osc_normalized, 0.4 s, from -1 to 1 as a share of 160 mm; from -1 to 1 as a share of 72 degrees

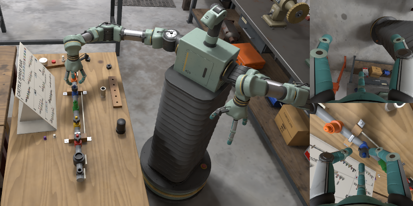R 495 -506 1021, 1 0 -100, 50 87 1, 46, tips 0 -34 147, 27 14 147, -25 15 146. L 380 326 1215, 0 0 -100, 0 -100 0, 142, tips 0 82 147, 71 -41 147, -71 -41 147. Base. Camera 1316 494 2154, -62 -36 -70, -60 79 13

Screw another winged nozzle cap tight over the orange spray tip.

[-0.461, -0.322, 0.009, -0.001, -0.001, 0.040, 0.37, 0.000, 0.007, -0.003, 0.000, 0.000, 0.000, 0.000, 0.000, 0.000, 0.000, -0.005, 0.001, 0.000, 0.000, 0.000, -1.00, 0.000, 0.000, 0.000, 0.000, 0.000, 0.000, 0.000, 0.000, 0.000, 0.000, 0.000, 0.000]
